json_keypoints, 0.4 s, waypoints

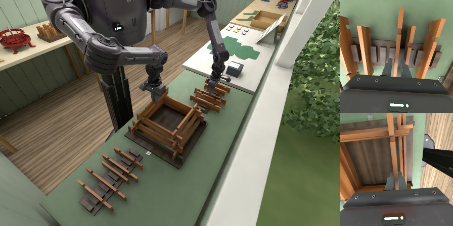R 306 26 187, 1 0 -100, -97 -24 -1, 9. L 396 475 63, 0 0 -100, 24 -97 0, 22. Base. Camera 854 -427 850, -47 50 -73, 69 72 5
{"right": {"points": [304.8, 26.6, 307.3, 319.7, 30.0, 187.4, 291.3, 22.9, 187.2]}, "left": {"points": [395.8, 474.8, 182.6, 400.8, 454.7, 62.6, 390.6, 495.7, 62.7]}, "base": [0.0, 0.0, 0.000]}

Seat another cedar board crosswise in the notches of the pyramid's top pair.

{"right": {"points": [305.1, 26.5, 290.8, 315.7, 28.8, 170.8, 296.0, 23.9, 170.7]}, "left": {"points": [396.7, 475.4, 157.7, 398.7, 465.6, 37.6, 393.6, 485.2, 37.7]}, "base": [-0.2, -0.1, 0.000]}
